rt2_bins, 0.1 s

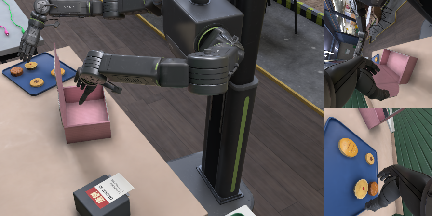R 593 -458 70, 40 -14 -90, 34 94 0, 67, tips 13 0 105, 18 79 105, 3 80 105, -10 80 102, -24 81 90. L 488 122 235, 43 -20 -88, 42 91 0, 53, tips 13 -7 105, 18 -72 106, 3 -72 105, -10 -73 102, -24 -74 92. Base. Camera 658 1143 986, -30 -72 -62, -93 38 0

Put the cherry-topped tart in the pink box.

0 129 128 118 128 128 128 42 128 128 128 128 128 128 128 128 128 128 128 128 128 128 128 128 128 128 128 128 128 88 128 128 128 128 128 128 128 128 128 128 128 128 128 128 128 128 128 128
